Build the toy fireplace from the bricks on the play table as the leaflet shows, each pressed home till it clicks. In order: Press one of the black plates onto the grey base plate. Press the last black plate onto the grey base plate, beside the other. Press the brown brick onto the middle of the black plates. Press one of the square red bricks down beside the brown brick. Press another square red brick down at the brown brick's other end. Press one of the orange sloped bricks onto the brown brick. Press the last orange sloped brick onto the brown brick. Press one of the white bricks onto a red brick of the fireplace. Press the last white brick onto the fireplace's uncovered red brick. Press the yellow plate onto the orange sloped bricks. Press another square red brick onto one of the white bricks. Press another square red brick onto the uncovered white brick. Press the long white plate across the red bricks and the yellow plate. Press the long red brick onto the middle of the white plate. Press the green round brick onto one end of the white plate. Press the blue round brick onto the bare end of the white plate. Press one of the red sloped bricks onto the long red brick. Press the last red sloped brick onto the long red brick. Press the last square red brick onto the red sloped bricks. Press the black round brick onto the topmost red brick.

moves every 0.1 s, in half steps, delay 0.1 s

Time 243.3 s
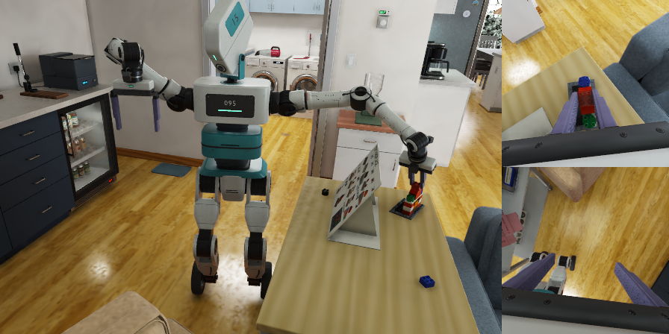C525 R405610562500600500400500506128e372550629 L686674594535586538574500432030e621590625

L500532500
hold
L500526500
L500514500
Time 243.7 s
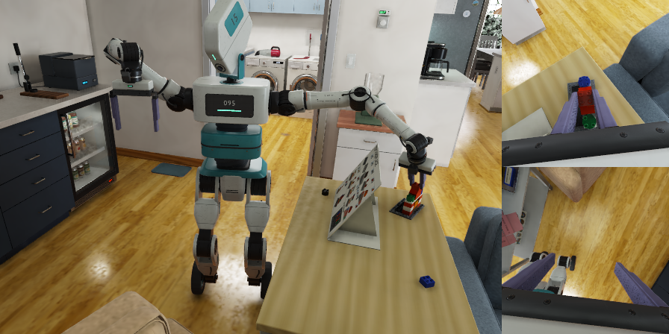C525 R405610562500600500400500506128e372550629 L686675594536585538574500432030e621590624

L500504500
L500500500
hold
hold
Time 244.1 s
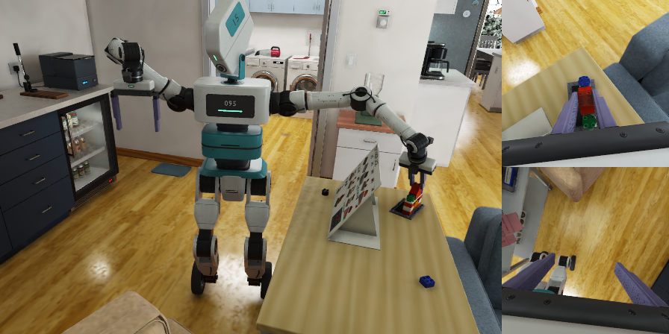C525 R405610562500600500400500506128e372550629 L686675594535586538574500432030e621590625

L498500499499500502516
hold
hold
hold
hold
